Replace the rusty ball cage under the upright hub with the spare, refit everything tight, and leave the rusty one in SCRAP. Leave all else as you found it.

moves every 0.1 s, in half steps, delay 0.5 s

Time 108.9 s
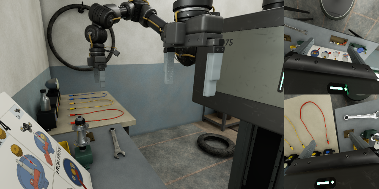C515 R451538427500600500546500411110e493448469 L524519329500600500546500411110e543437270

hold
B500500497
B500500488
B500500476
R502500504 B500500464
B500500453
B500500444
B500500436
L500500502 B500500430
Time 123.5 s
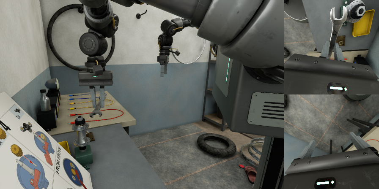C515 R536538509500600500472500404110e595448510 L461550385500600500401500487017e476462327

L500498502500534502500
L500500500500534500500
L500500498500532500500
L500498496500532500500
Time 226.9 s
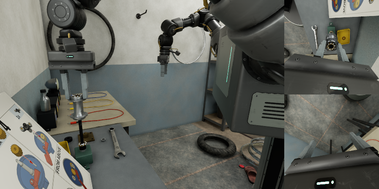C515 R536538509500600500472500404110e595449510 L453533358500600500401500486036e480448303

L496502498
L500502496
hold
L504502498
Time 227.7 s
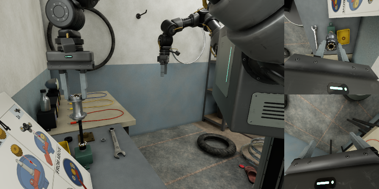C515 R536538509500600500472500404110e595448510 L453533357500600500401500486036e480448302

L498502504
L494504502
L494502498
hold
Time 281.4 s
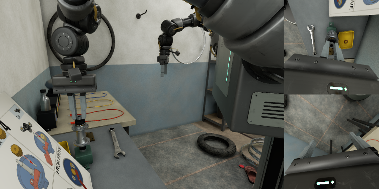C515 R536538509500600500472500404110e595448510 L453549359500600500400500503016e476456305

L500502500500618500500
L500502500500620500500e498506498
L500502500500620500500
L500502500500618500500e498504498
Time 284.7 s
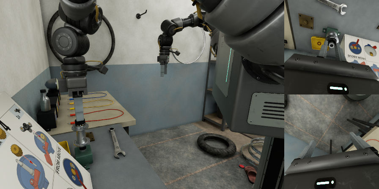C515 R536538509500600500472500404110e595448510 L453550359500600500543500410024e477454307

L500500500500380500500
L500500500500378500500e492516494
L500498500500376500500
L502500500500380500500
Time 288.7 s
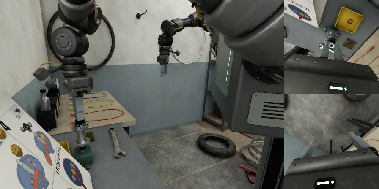C515 R536538509500600500472500404110e595449510 L453550359500600500460500591016e477455306

L502500498500620498500e498504496
L502500498500620498500
L502500498500624498500e498504498
L502500498500622500500
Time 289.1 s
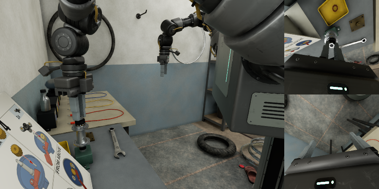C515 R536538509500600500472500404110e595448510 L453550359500600500546501589016e476454307

L500500498500620498500e500500498
L500500498500622498500
L500500498500618498500e498504496
L500500498500608500500e496508496
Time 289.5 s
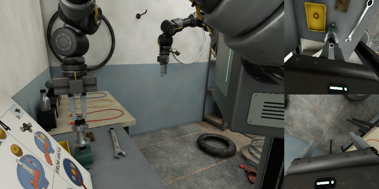C515 R536538509500600500472500404110e595448510 L453550359500600500598500519016e476455307

L500500498500588500500
L500500498500552498500
L500500498500520498500
hold
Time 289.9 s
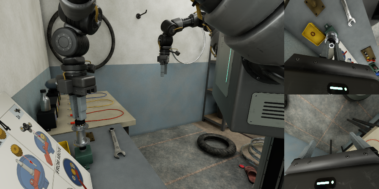C515 R536538509500600500472500404110e595448510 L453550359500600500577500436016e477454307

hold
L500500498500498500508
hold
hold
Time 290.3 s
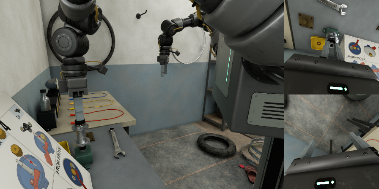C515 R536538509500600500472500404110e595449510 L453550359500600500544500410016e477454307

hold
L500500500500492500500
L500500502500450500500
L500500502500406500500
L500500498500384500500
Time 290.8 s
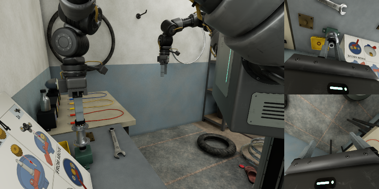C515 R536538509500600500472500404110e595449510 L453550359500600500544500410024e477454307

L500500498500380500500
L500500500500378500500
L500500500498378500500e492516496
L500500500498378500500
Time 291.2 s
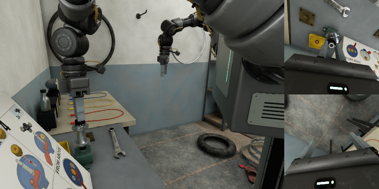C515 R536538509500600500472500404110e595449510 L453550359500600500572500431024e476456306

L502500500500380500500e496510498
L500500500500380500500e500500500
L500500500498378502500
L500500500498378502500e500498502
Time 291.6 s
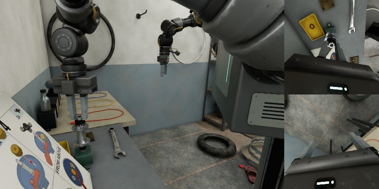C515 R536538509500600500472500404110e595448510 L453550359500600500599500513024e473461304

L500500500500378500500e502496500
L500500500500378500500e502496498
L500500500500378500500e502496500
L500500498500378500500
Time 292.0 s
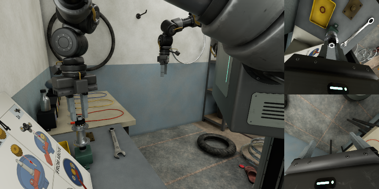C515 R536538509500600500472500404110e595448510 L453550359500600500552500585024e473462304

L502498498500380500500e500500500
L500500500500378500500e500500502
L500500500498378500500e500500502
L500500500500378500500e500500502
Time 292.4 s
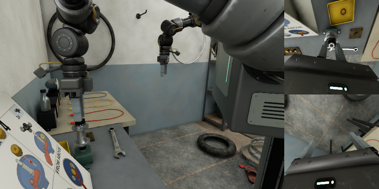C515 R536538509500600500472500404110e595448510 L453550359500600500466500594024e473462304

L500500500500378500500
L500500500500380500500e502496502
L500500498500380500500
L502498498500390500500e498504500
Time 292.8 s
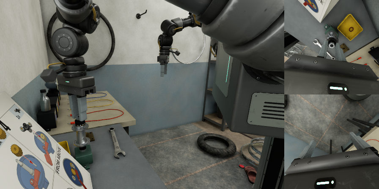C515 R536538509500600500472500404110e595448510 L453550359500600500406500533024e473462303

L502500500500410500489
L500500500500446500500
hold
hold
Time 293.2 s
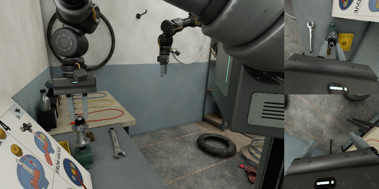C515 R536538509500600500472500404110e595448510 L453550359500600500415500448024e473462303

hold
hold
L500500500500550500500
L500500500500600500500e508482506
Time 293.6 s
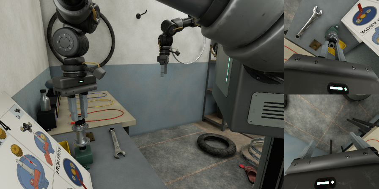C515 R536538509500600500472500404110e595448510 L453550359500600500445500417016e472464303

L500500500500620500500
L500500500500622500500
L500500500500622500500e510478508
L500500500500622500500
L500500500500622500500
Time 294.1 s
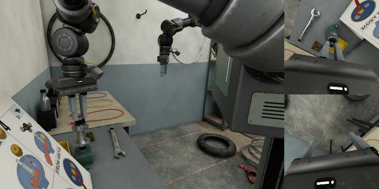C515 R536538509500600500472500404110e595448510 L453550359500600500419500441016e473462303

L502500500500622500500e512478510
L502500500500622500500
L502500500500622500500e502496504
L502500500500622500500
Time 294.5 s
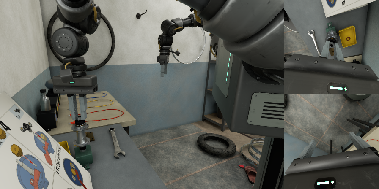C515 R536538509500600500472500404110e595448510 L453550359500600500403500526016e475458305

L502500500500622498500e498504498
L502500498500622500500
L502500498500622500500e498504498
L502500498500620500500
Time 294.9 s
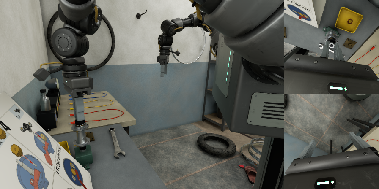C515 R536538509500600500472500404110e595448510 L453550359500600500459500591016e476455306

L502500498500622498500e496506498
L502500498500622498500
L502500498500620498500e500500498
L502500498500620500500
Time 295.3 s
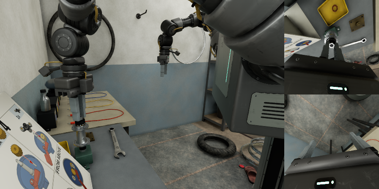C515 R536538509500600500472500404110e595448510 L453550359500600500546500589016e476455306

L500500498500620498500e500500500
L500500498500620498500e496506498
L500500498500620500500
L500500498500610500500
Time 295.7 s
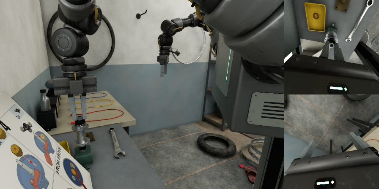C515 R536538509500600500472500404110e595448510 L453550359500600500598500519016e476455307

L500500498500590498500
L500500498500552500500
L500500498500518500500
hold
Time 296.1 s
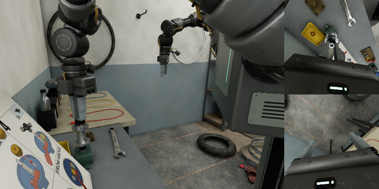C515 R536538509500600500472500404110e595448510 L453550359500600500577500437016e477454307

hold
L500500498500500500508
hold
hold
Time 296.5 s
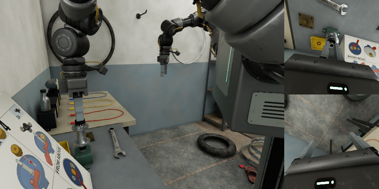C515 R536538509500600500472500404110e595448510 L453550359500600500544500410016e478453308

hold
L500500500500490500500
L500500502500450500500
L500500500500406500500
L500500500500384500500
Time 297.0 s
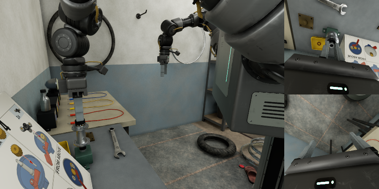C515 R536538509500600500472500404110e595448510 L453550359500600500544500410024e478453307

L500500500500378500500
L502500500500378500500e492518494
L500500500500378500500
L500500500500380500500
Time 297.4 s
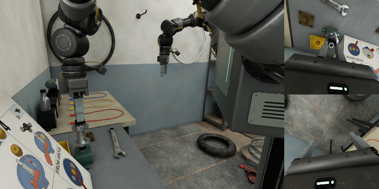C515 R536538509500600500472500404110e595448510 L453550359500600500564500423024e476455307

L500500500500380500500
L500500500498378500500e492516496
L500500500498378500500e496508500
L500500500500378500500e500498500
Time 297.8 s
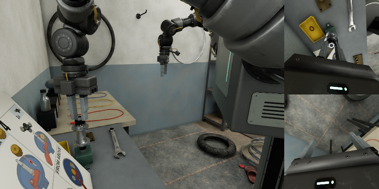C515 R536538509500600500472500404110e595449510 L453550359500600500600500502024e474459304

L502500500500378500500
L500500500500378500500e502496502
L500500498498378500500
L500500498498378500500e502498502
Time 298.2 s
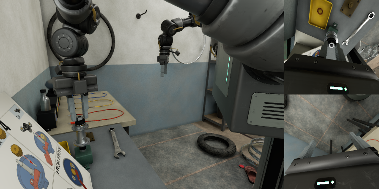C515 R536538509500600500472500404110e595448510 L453550359500600500561500579024e473462304

L500500500500378500500e502496502
L500500500500378500500
L500498500500378500500e500498502
L500500500498380500500
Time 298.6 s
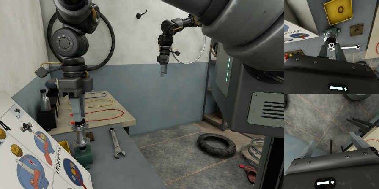C515 R536538509500600500472500404110e595448510 L453550359500600500477500597024e473462303

L502500500498378500500e502496502
L502500500500378500500e502496500
L500500498500380500500
L500500500500394500500e498506498
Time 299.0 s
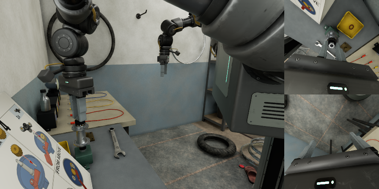C515 R536538509500600500472500404110e595448510 L453550359500600500410500543024e473462303

L500500500500412500489e502494502
L500498500500446500500
L500498500500480500500
L500500500
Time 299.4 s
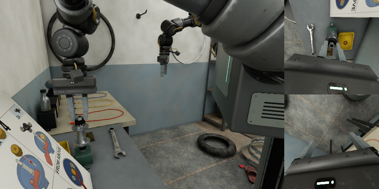C515 R536538509500600500472500404110e595448510 L453550359500600500410500456024e473463303

hold
hold
L500500500500550500500
L500500500500600500500e510480506
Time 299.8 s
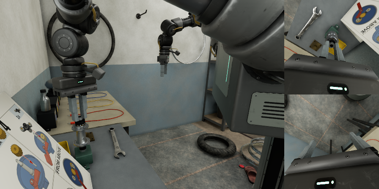C515 R536538509500600500472500404110e595448510 L453550359500600500444500417016e473462303

L500500500500620500500
L500500500500620500500
L500500500500620500500e510478508
L500500500500620500500
L500500500500622500500
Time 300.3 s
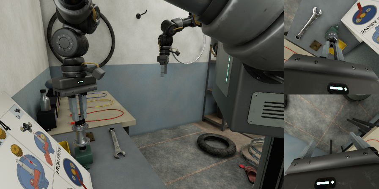C515 R536538509500600500472500404110e595448510 L453550359500600500426500433016e474461304

L502500500500622500500e504494502
L502500500502622500500
L502500500502622498500e498502498
L502500500500622500500
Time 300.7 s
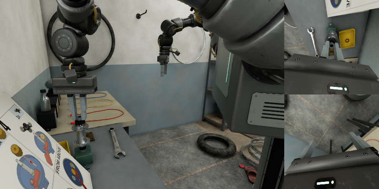C515 R536538509500600500472500404110e595448510 L453550359500600500401500515016e476456306

L502500500500620500500e498504498
L502500500500620498500
L502500500500622498500e500502498
L502500498502622500500
